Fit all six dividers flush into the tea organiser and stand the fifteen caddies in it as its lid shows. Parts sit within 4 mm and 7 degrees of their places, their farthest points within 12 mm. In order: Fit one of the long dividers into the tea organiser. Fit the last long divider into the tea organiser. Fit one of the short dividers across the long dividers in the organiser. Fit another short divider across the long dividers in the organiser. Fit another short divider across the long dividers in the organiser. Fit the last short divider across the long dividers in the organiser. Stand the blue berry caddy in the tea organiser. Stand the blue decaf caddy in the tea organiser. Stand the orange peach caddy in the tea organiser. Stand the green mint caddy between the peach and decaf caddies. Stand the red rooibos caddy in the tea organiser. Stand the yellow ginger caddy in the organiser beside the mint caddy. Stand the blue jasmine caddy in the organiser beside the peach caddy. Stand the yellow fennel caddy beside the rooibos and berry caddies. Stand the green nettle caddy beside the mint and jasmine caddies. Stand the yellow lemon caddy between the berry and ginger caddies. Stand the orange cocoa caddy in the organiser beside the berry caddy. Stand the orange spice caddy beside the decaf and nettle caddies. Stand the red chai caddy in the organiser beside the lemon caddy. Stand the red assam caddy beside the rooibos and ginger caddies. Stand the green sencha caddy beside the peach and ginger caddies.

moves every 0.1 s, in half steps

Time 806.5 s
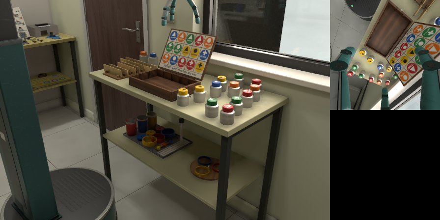C525 R514548582500600500569500573148t500416653i573542653m427542653e465470580

hold
R501504509500496500500t500506500i495497500m505497500
R501510522503490499500t500512500i490494500m510494500
R501518533503484497500t500511500i490494500m510494500
R501518535502482496500t500509500i491495500m509495500
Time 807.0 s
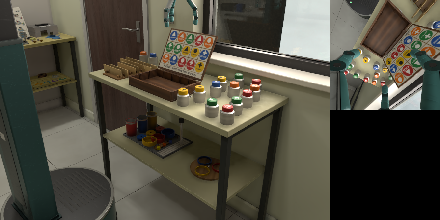C525 R514550587501600502562498578128t500428653i562536653m438536653e464472582

R499520532501484498500t500506500i491495500m509495500
R500522530503484499500t500505500i491495500m509495500
R500524530502482496500t500505500i491495500m509495500e484556517
R498526532502478496500t500507500i491495500m509495500e476566516
R492530534502478496500t500508500i490494500m510494500
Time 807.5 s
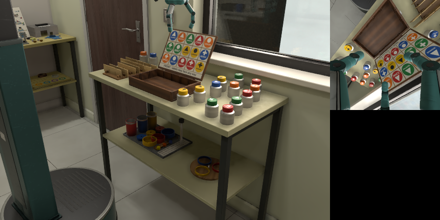C525 R514557595503600503548496588100t500438653i549528653m451528653e460485587

R487536540502472494500t500508500i490494500m510494500
R478546552500460494500t500508500i490494500m510494500
R462554555499452493500t500508500i490494500m510494500
R450550553497450492500t500508500i489494500m511494500
R437544547497452492500t500509500i489494500m511494500
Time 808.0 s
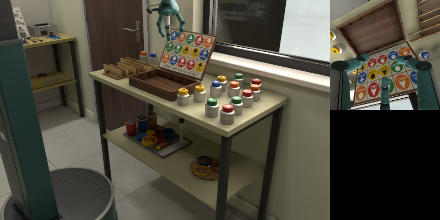C525 R505569608507600504511495599068t500451653i533519653m466519653e446507593

R428536543497452492500t500512500i489493500m511493500
R417528539496450494500t500512500i489493500m511493500
R410520538495450496500t500513499i488493499m512493499
R407512541496450498500t500513499i494497499m506497499
R406506543496450498500t500513500i495497500m505497500
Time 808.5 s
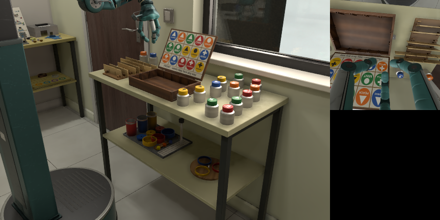C525 R484575618509600504469499595034t500468652i519511652m481511652e422529592

R406502547496450500500t500512500i497498500m503498500
R407500552497452503500t500501500i497498499m503498499
R407496556498452506500t500508497i487492494m514492494
R411496558498452506500t500504500i499500500m501500500
R411496558497454507500t500508498i493496497m506496497
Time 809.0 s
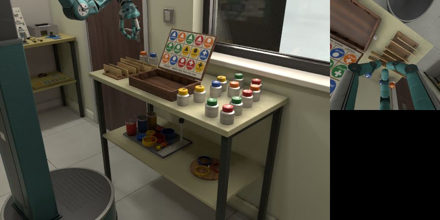C525 R457574633505600504428501569013t500482651i512507650m489507650e406536592

R409496557497454507500t500498502i505503503m494503503
R407494550495454507500t500499501
R408494537496454505500
R420496521497460503500
R442496504497470501500
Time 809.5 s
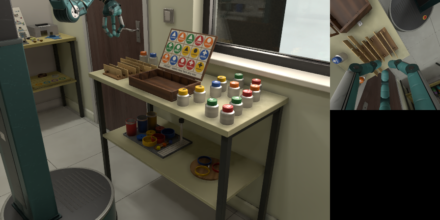C525 R435573643500600501408500538019t500481652i515509653m485509653e395539592

R466496494498482499500
R486498496500492500500
R498500499
hold
hold
